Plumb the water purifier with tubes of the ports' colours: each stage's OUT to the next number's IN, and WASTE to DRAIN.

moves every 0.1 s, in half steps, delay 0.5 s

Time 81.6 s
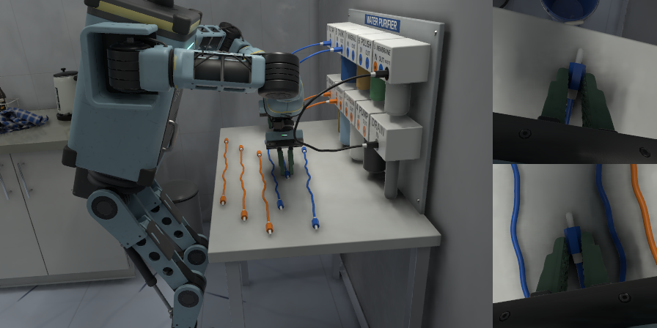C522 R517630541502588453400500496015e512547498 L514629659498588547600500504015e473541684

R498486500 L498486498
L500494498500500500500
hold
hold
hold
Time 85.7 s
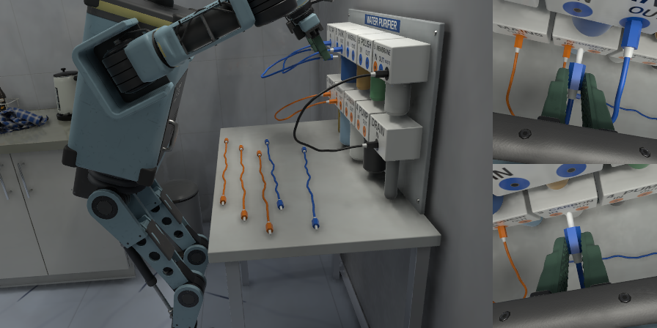C522 R550549558547588502504500400015e507503481 L549547601547588501502500400015e488508667

R522500500500500496500 L522500502498498496500
R530500498 L530500502
R522500498500502496500 L522500502500500496500
R518500498
hold
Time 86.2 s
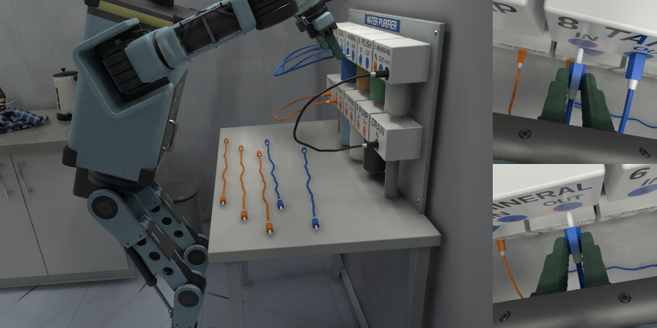C522 R559548555547588503506500400015e508504481 L558547604547588501502500400015e489510666

hold
R512500498500500498500
L512500502
R522500494500502496500 L520500504500498496500
R534500493502504492500 L530498506500498494500
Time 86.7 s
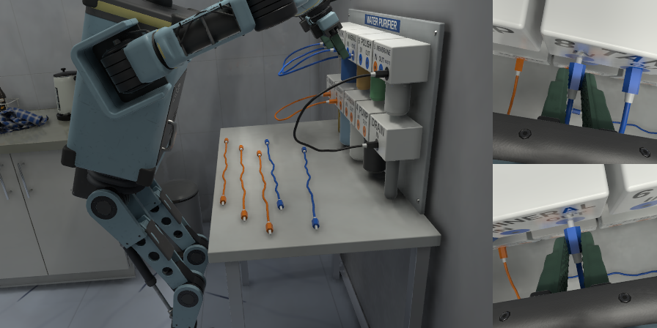C522 R562548556548587503505500400015e508505482 L561547604548588500502500400015e491510665

R542500491502504490500 L536498507500498492500e502496496
R548500491500504490500 L542498509500496490500e500496498
R548500491500504488500 L542500509500496488500e500496498
L536500509500496488500e496498504
L532500509500498490500e496502506
R536500491500504494500 L532500507500498494500
hold
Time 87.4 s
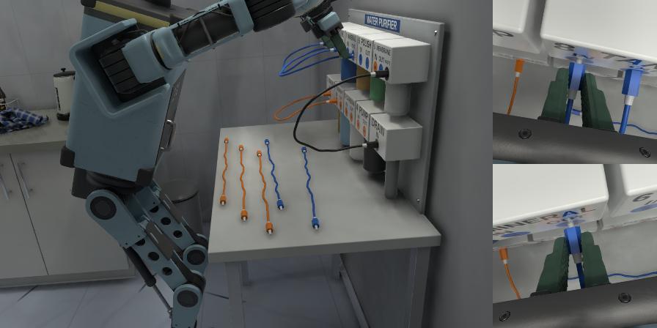C522 R563548556549587503506501400015e509506482 L562547604548588500502499400015e491510664

L532500507
hold
hold
R518500496500502496500 L516500504500498496500
R502500500500500500500 L502500500500500500500
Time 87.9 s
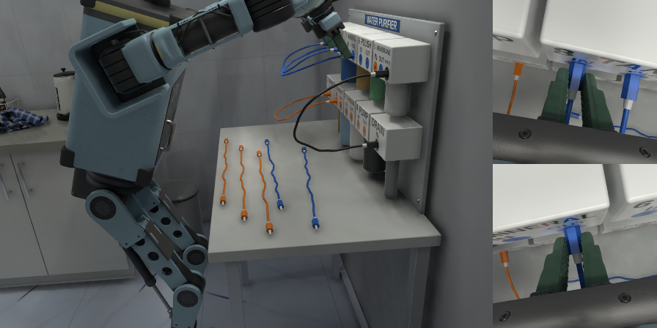C522 R564548556550587503505501400015e509506482 L563547604550587500502499400015e491510664

R498500500 L498500500
R498500500500500500510 L498500500500500498510
hold
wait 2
R496496500 L498496500
R482476500 L482478500
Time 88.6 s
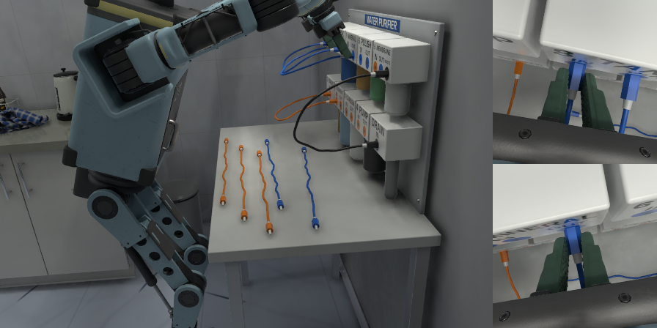C522 R564548556549587503505501400015e509505482 L563547604549587501503499400015e491509665

R466458497500500500503 L464456497500498500503
R452454487500506498500 L444442493498492500500
R444468471500514500500 L428446489498482502500
R443490449500528502500e483474462 L412456483500466502500
R441514433500538502500e483480456 L398470476500452502500e490446476
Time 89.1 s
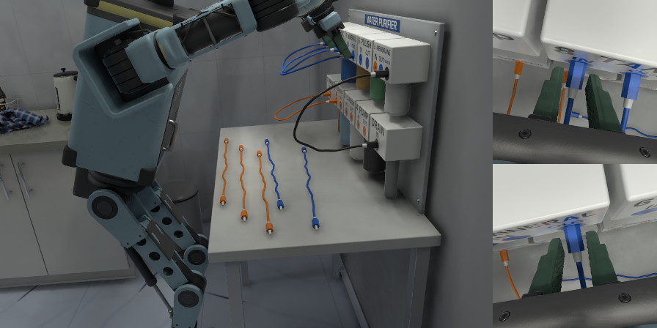C522 R564548556549587503505501400025e509505482 L562546604550587501503499400025e490509665

R435530423500544502500 L386492478500444502500
R429538419500546502500 L380516484500444502500
R427540421500548500500 L380534488498444502500
R425550421500550502500 L382552492498442502500e507472468
R425564425500552502500 L392572498500442502500e513480464
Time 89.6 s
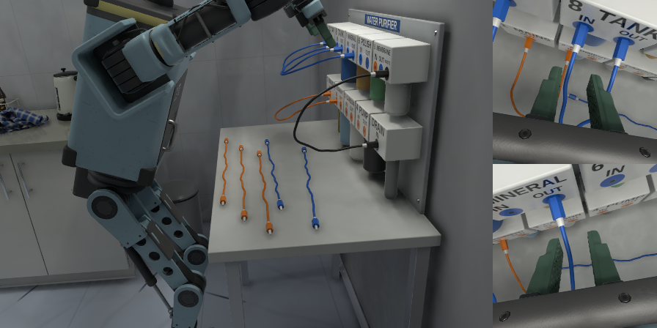C522 R551540550549587498494501400028e505498476 L546534602549587507516499401028e486502665

R427576431502554502500e490498476 L406588502500442502500e523496464
R433592439500554502500e496502488 L428608509498444504500e533516467
R439598447500552502500e508522492 L444618515498446502500
R445608455500550502500e522548498 L460628519498450502500
R451608459500550502500 L472628520498452502500
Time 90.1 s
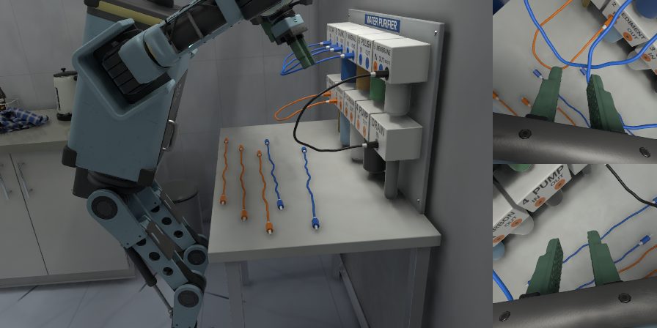C522 R532550528544587478453501412028e501498463 L515539598539588529563498422028e486492658

R453608463502548500500 L480626520498456502500
R451614465502548502500 L484630522500458502500
R454606469500546500500e516566500 L494622524500464500500
R460600473500544500500e512566498 L504612526498472500500
R468580479500536500500e506568490 L510588524498482500500
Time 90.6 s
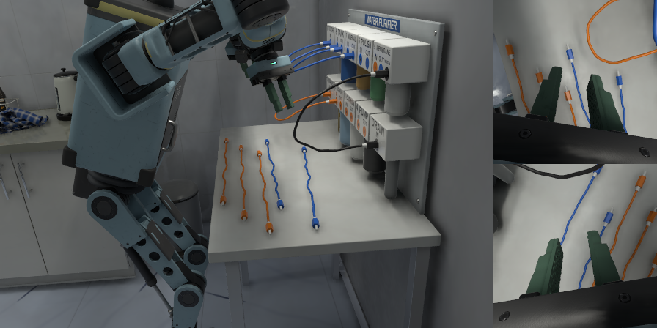C522 R514575512527588461417501444028e503503459 L496568600519588544593499463028e495498649

R476558486502526502500 L514564520498490500500
R490528494502514500500 L510530510500496500500
R496510498500504500500
hold
hold
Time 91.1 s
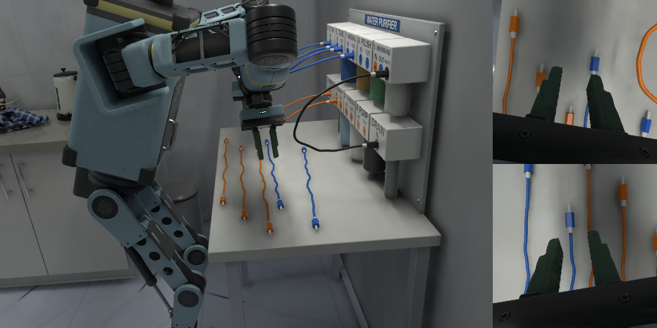C522 R502603503508588453401501484028e507522459 L494601606501588547600500498028e503519649

B499499500
B492495500
B479488500
L496498498 B466480500
L492496496500500498500 B458475500
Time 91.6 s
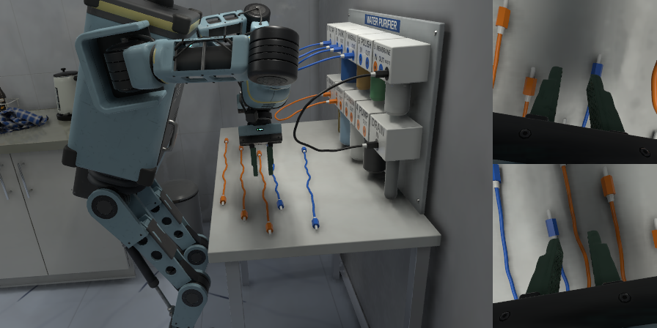C522 R499611501501588453400500497028e508529457 L496610609498588547600500503028e503525651

B459476500
B468481500
L506502504 B482489500
hold
hold
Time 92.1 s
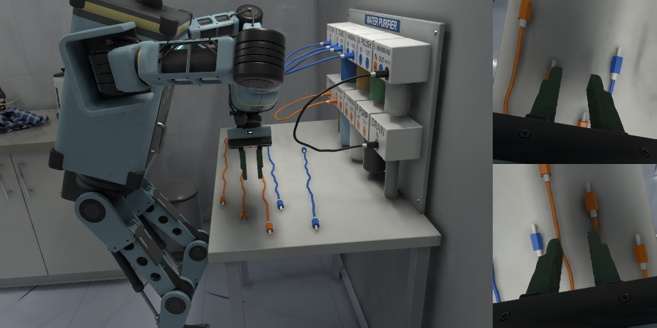C522 R489611495501588453400500497028e500529453 L486610603498588547600500503028e495525646

hold
hold
hold
hold
hold
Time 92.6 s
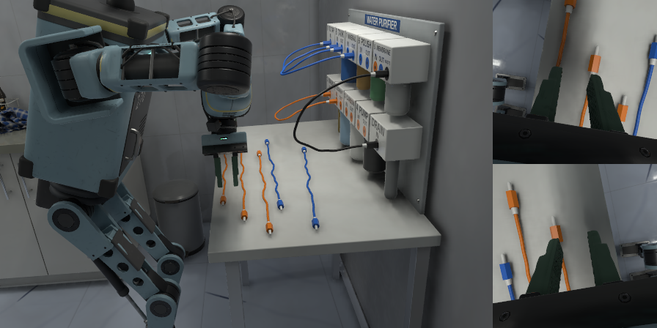C522 R477611487502588453400500497028e485529444 L474609596499588547600500503028e481525637

hold
R516522500 L514522500
R530542500 L530542500
R534548501 L534548503
R530540502 L530540502
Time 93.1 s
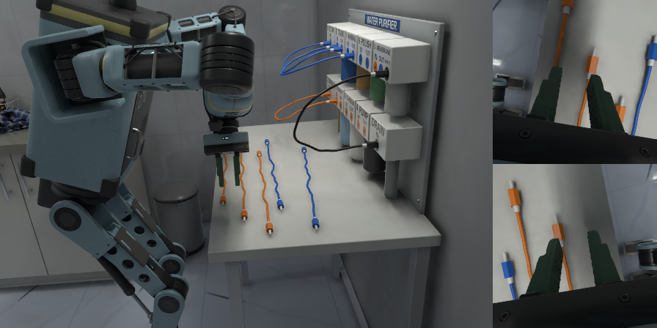C522 R477611488501588453400500497028e486529444 L474609596499588547600500503028e481525638

R516524500 L516524502
L504508500
hold
hold
R502514494500498500494 L502516510500500500494
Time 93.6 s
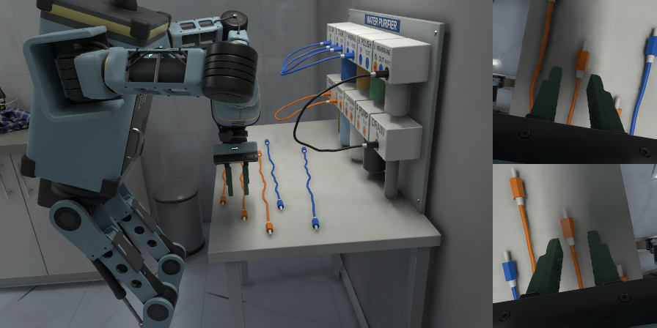C522 R483619488501588453400500497028e487533445 L480618596498588547600500503028e482529637

R504530486 L504532520
R502536482 L504538522
R502532484 L502532518e492526516
R502524488 L498524512e492528514
R500516490 L500516508e492522514
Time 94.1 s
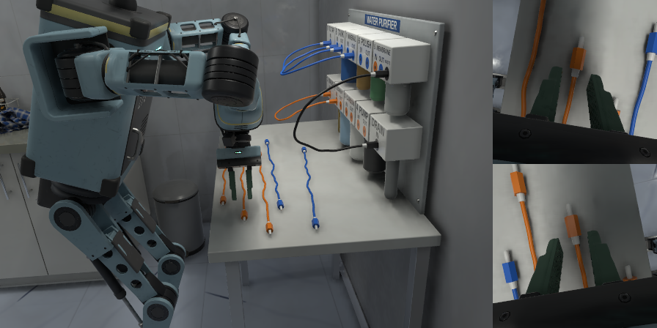C522 R484622488502588453400500496028e487535446 L481620597499588547600500503027e482531636

R500508494 L500508506
R500504498 L500504502
L500502500
hold
R500502500500500500478 L500502500500498500478
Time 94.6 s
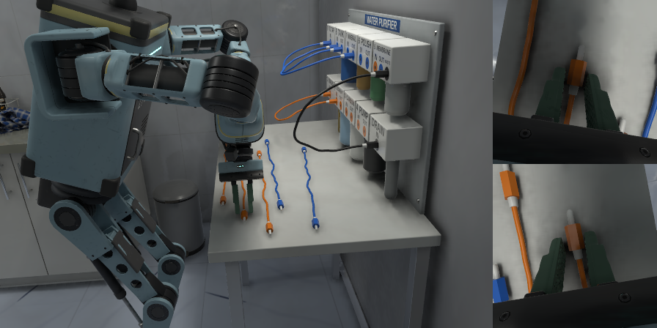C522 R485630484502588453400500496022e486539444 L482628601498588547600500503022e481537639

hold
hold
R502502500
R502500500 L504498500
R500486502 L502486500
R498468502 L498468498
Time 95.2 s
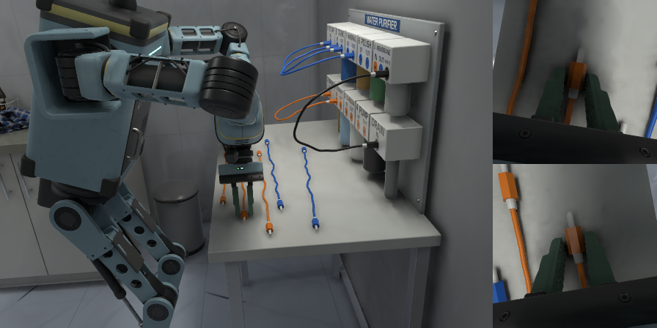C522 R485630484502588453400500496022e486540444 L481629602498588547600500504020e480539640

R494450502 L494450496
R492444502 L494444498
R496452502e498466496 L496454498
R498470502 L498468498
R498486502 L500484500
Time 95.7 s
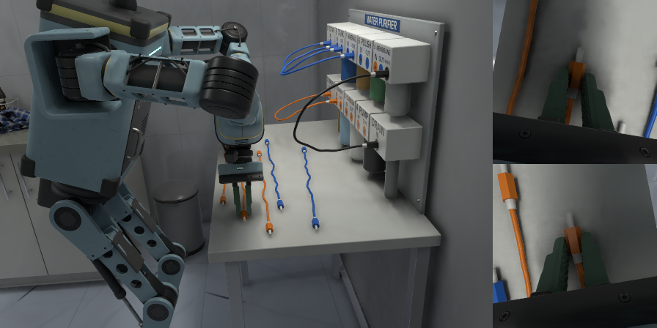C522 R485629484502588453400500496015e486539444 L482628602498588547600500504015e480538641

L500496500
hold
hold
R514494512502488498500 L514498494494512494500
R528488526506476496500 L528496490488524488500
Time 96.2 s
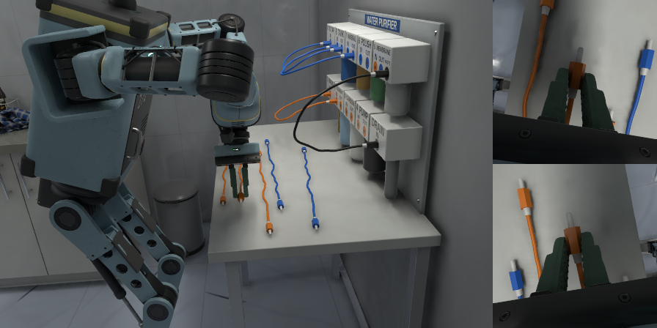C522 R484617484502588453400500496015e485531442 L480616601498588547600500504015e479531643

R539484541508464494500 L540494487482534482500
R547482549508458492500 L548494481478542478500
R553478553508454490500 L552492473476546476500
R557478555508454492500 L555492467476546476500
R561480559508454492500 L559492459478544476500e484494522
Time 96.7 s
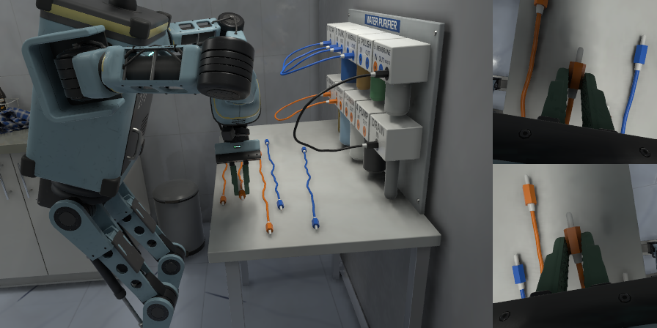C522 R486616486506589454401501490015e485531442 L483615600504590544600497498015e478531643

R565480563508454492500e506478522 L559494451478544476500
R567480563508454492500e504478520 L561494443476546478500
R571478565510454490500 L561492437476546478500
R571480567510454492500 L561492433476546476500e488536514
R573480567508454492500 L563492429476546476500e490542512
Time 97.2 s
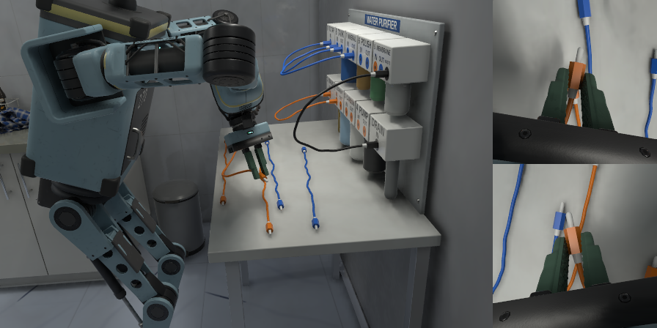C522 R499611500528591468413510452015e487526447 L496613594536592518589473463015e473528651

R573476565508456492500 L565492429476546476500e494542508
R573474561508456492500 L565488431476544476500e496544502
R569474555508460492500 L565488431476544476500e498552498
R569470549508464492500 L571480433476544476500e502548488
R569470539506466494500 L577474439478542480500e514530476
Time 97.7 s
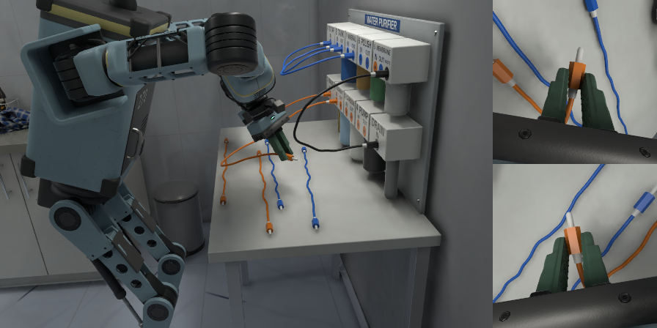C522 R518606517544590491442520421015e488522452 L513611577555581480558446440015e470531655

R567468533506468494500 L581460447480536482500e531496462
R556478525506470494500 L573446463486524488500e537454459
R544484521506472494500 L562434481492512492500e535422459
R532486517504478496500 L550436493e525414462
R522494512502482498500 L536454499500502500500
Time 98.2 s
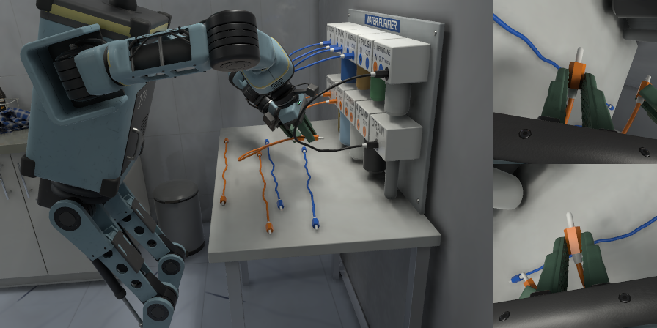C522 R537598533549586515476529407015e489521456 L532607559555560442517424437015e470543654

L520470502
R504502502 L506492502
R500500500
hold
hold
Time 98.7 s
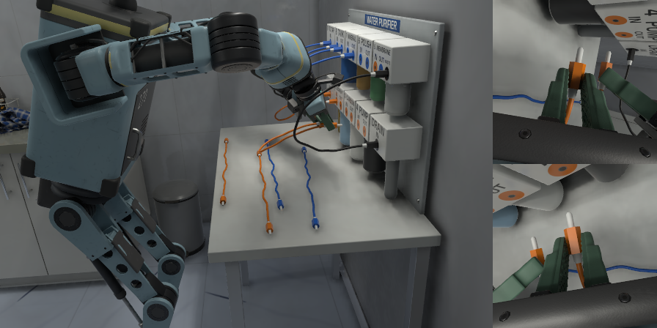C522 R550593539547583531501534406015e489522457 L548592552549550428500418443015e478530644

hold
L500502498
hold
hold
L500500500
hold
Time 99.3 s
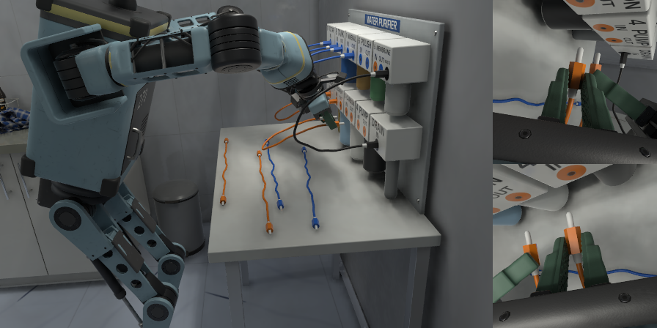C522 R551593539546583532503534406015e489522458 L550590552549550428500418443015e479525642

hold
R518502492500498500500 L526506508500498500500
R536504485 L550510517500496502500
R540504487 L550510513
R530502494 L534502505
R518500500 L520500502
R514498502500500498500 L516498502
R524498500500502496500 L524498502502496498500
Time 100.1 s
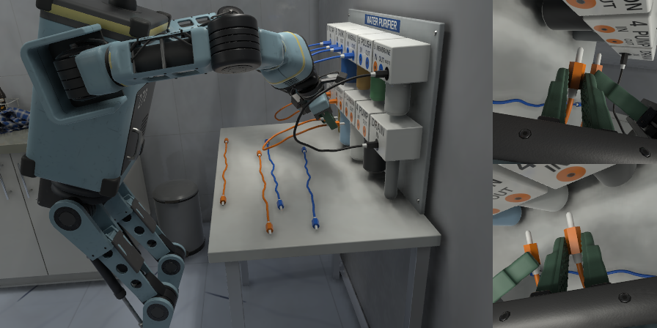C522 R552593539546583532504534406015e489523458 L552590553550550429500418443015e480525641

R532500497500502496500 L534500503502494496500
R526498496500502496500 L526500504
L516500504
hold
hold
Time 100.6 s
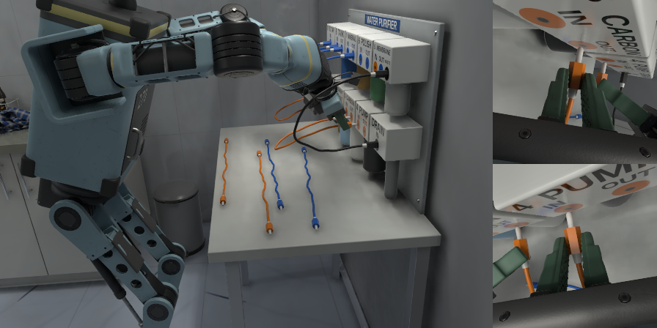C522 R559594537546583532504534406015e490525459 L561591554550550429501418443015e483524634

hold
R526494494502504494500 L528496508500492496500
R540492491502506490500 L542494513500488494500
R548492489500506488500 L552492515502488492500
R556490487500508488500 L558492517502486490500
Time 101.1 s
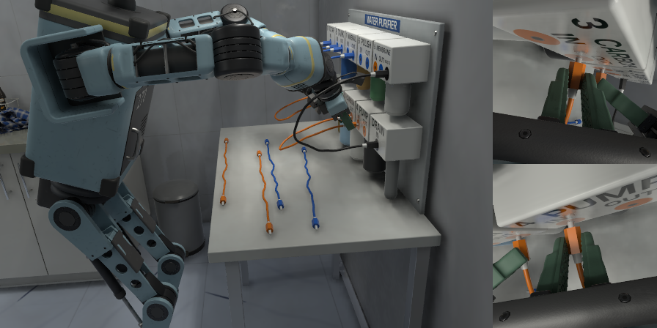C522 R563594537547582532504534406015e491527462 L564591554551550430501418443015e484524632

R550492489500508488500 L554492515500486490500
R548494489 L552492515
R546494489 L550492515
R544494489502504492500 L548492515500492494500
hold
R544494489 L548492515
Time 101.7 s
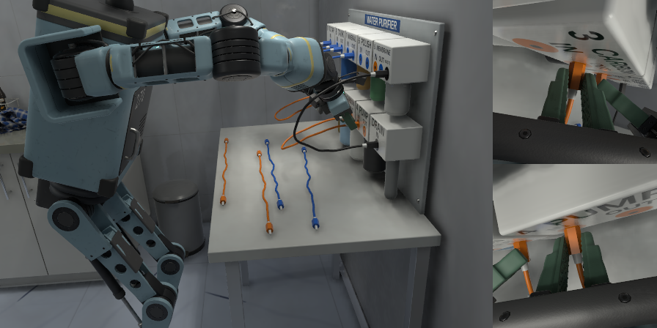C522 R564594537549581532503534406015e491528463 L565591555553550432502418442015e484525630

hold
hold
R522496494500502494500 L522496506500494496500
R502498500500500498500 L502500500500500500500
R498500500500500500500 L498502498
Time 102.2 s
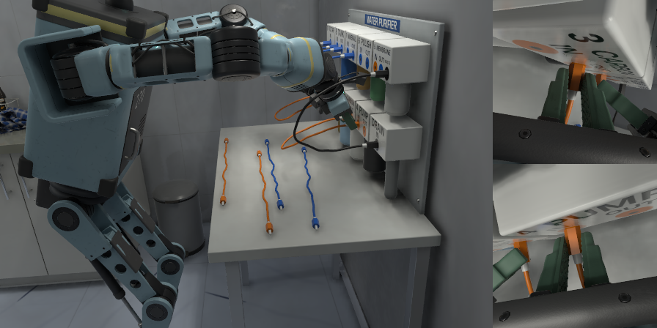C522 R564594537549581532504535406015e491528463 L566591555553550431502418442015e485525630

R500500502500500500510 L498502498498500500510
hold
hold
hold
R496494498 L496496504
R482478492 L482486516
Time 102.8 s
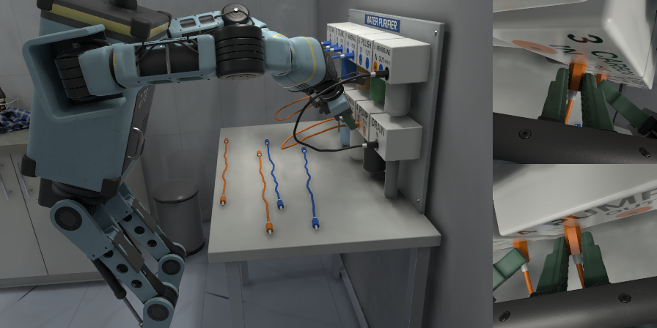C522 R564594537549581532504535406015e491527461 L566591555553550431502419442015e484524632

R468462485500500500503e489462466 L465478531500500500503
R452454479500504502500e485450460 L449484539502496502500
R440454475498510502500 L437502541504490506500
R432462473496518504500 L425530535508484508500e459532571
R428470471496526506500 L418552529512478512500e455574573
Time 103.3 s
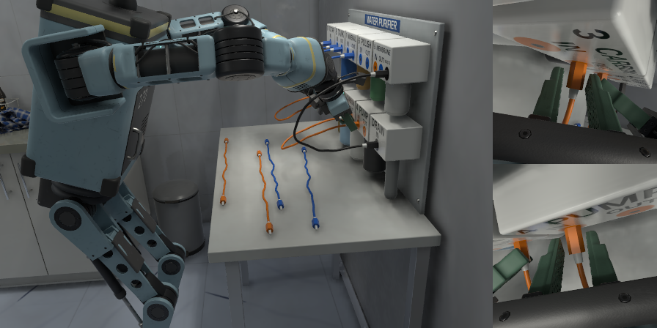C522 R564594538549581532504535406025e491527461 L565591555553550431502418443025e484525632

R421484465494534508500 L409562533514472516500e453582565
R413496459494540508500 L403556540516466520500
R407506455492546508500 L405534546518462520500
R405518448492550510500 L407518551522458522500
R409528445492550510500 L411502555522456522500e486484518
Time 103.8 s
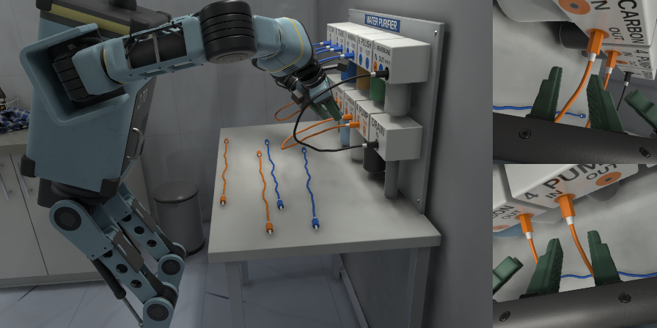C522 R551583532550582528496534406028e487515452 L551591564556554437509420440028e475525648

R411536443492550512500 L413490559522456524500
R411540447492550512500 L417486561522458524500
R411542453492548510500e508508518 L419488563522458524500
R413546461490548510500e514514524 L421498563522456524500
R415550467490548510500e518524528 L423506561522456524500e508486492
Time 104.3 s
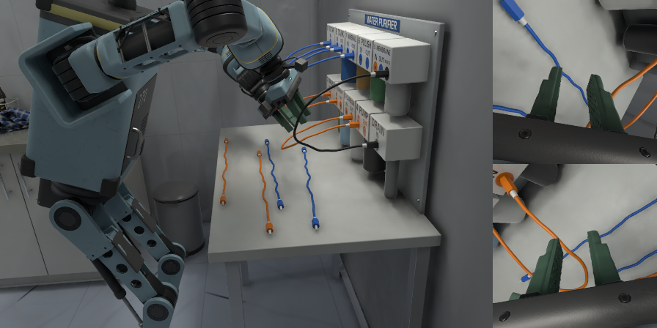C522 R527582520550587503459527413028e483507447 L525603575560573465543435437028e464538661

R416558477492546510500e519536532 L425518561522456524500e510494490
R420558487494544508500e521540538 L431524561522456524500e508502490
R418568495492544510500 L429542561522458526500e508518492
R422564505492544508500 L431544561522458524500e504522496
R430566519494542508500 L435550563520460522500e498526500
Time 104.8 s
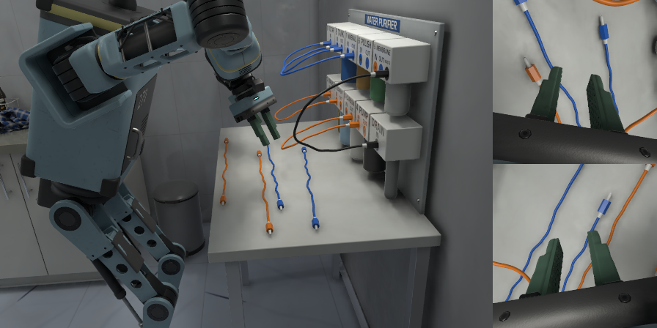C522 R503592507537590477423516438028e484509450 L502601591548588503577459451028e463533663

R440566529494538508500 L437552561520464520500
R455556533496528506500 L449544551516472516500
R473540532498518504500 L463532537510480510500
R488522520 L480518522504490506500
R496506508
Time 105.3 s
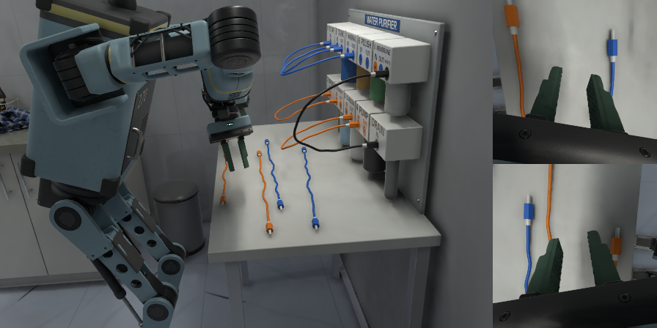C522 R481609503516590459403505474028e490521461 L482609608520592534597486480028e464535662

L500500498500500500500
R500500500500500500500
hold
hold
hold
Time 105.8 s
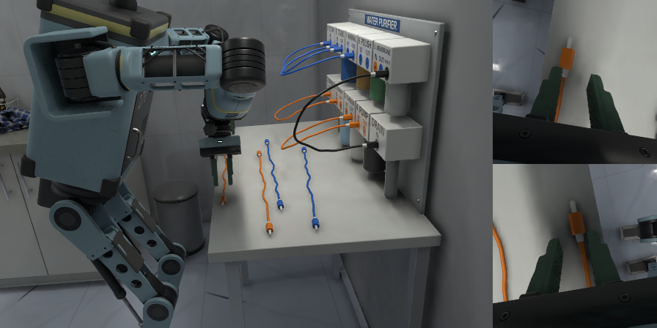C522 R471622511502588453400500497028e492535472 L470619620499588547600500502028e461541664

L502498500
hold
hold
hold
R498514488500500500494 L490518508500498500494
R496528478 L482536516
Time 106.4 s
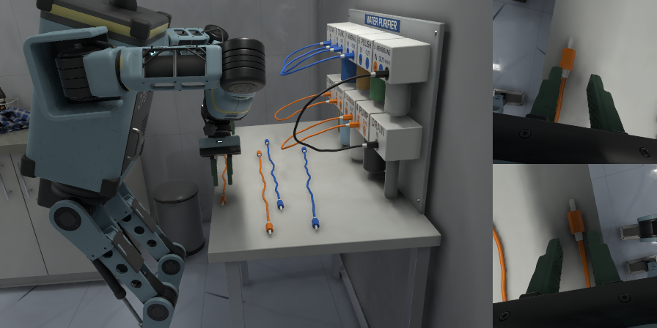C522 R471622511502588453400500497028e492535472 L470619619499588547600500502028e461541664

R496534478500498500500 L484540520500498500500
R500530482 L494534518
R502524486 L500526512
R500518490 L500516508
R500510496 L500508504
R500504498 L500504502
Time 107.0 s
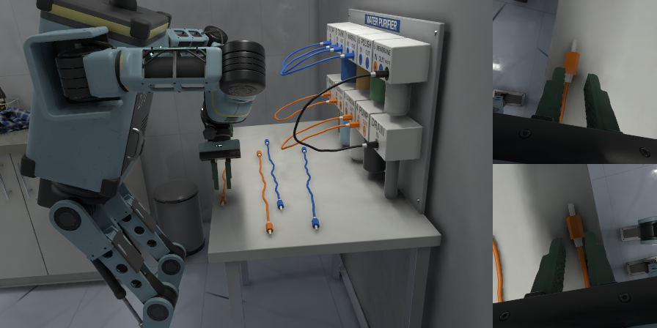C522 R470625509502588453400500497022e492537471 L468623621498588547600500503022e460543665

L500502502
hold
R502502500500500500478 L500500500500500500478
hold
hold
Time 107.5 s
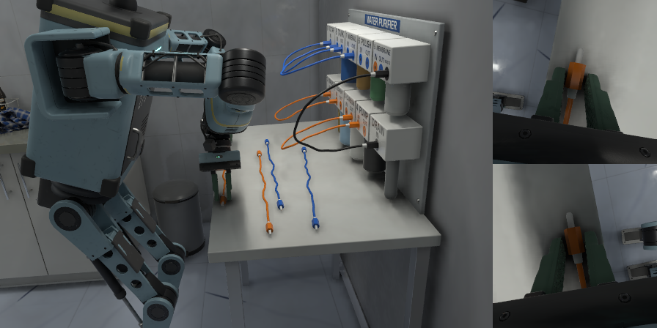C522 R470630505502588453400500496022e492540469 L467629624498588547600500504022e458546666

hold
R502500500 L502498500
R500486500 L500484500
R498468502 L498468498
R494450502 L496452498
R492444502e500458496 L494444498e494470508
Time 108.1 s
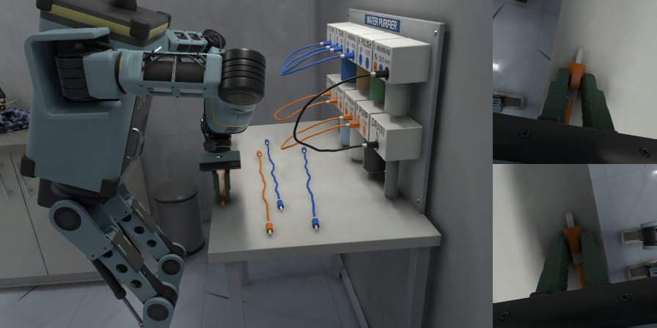C522 R470630505502588453400500496015e492540469 L467629624498588547600500504015e457546666

R496452502 L496452498
R498468502 L498470498
R498486502 L498486498
hold
L500500500
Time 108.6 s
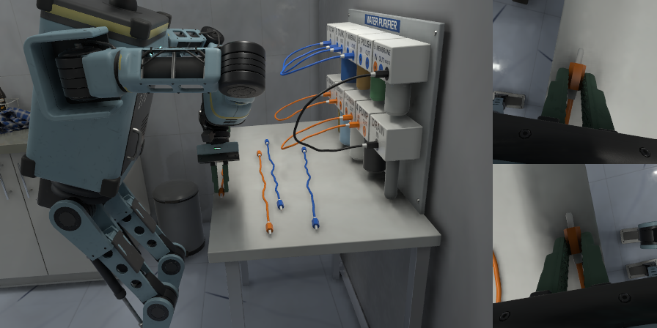C522 R469622506502588453400500496015e492536468 L467621624499589547600500504015e456543667

hold
R502496498 L504498496
R516476492500490500500 L516490474500504500500
R530452486500480500500 L533480449498508498500
R544428481500472500500 L547468425498514498500
R554414477500464500500 L557458409496522496500e573476427
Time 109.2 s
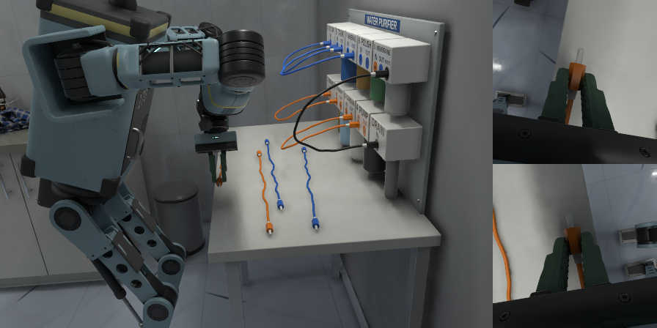C522 R469617506502588453400500496015e492531468 L466615623498588547600500504015e455539668

R558406477500460500500 L564452401494532494500
R556404479500458500500 L564450399492540492500
R556404481500458502500e465434443 L564448399492546492500
R558406481500456500500e459440445 L566446401492548492500
R560408483500456500500e457448443 L566446399490550492500
